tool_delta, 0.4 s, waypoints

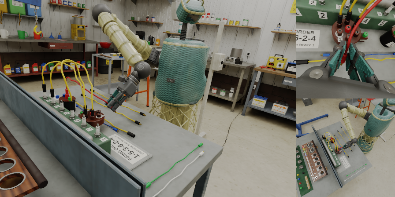R -140 360 846, -57 73 -38, -55 0 84, 13. Base. Camera 467, 4 34 94, 99 -11 0

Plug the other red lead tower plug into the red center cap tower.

R532518458516542489488 B500500500
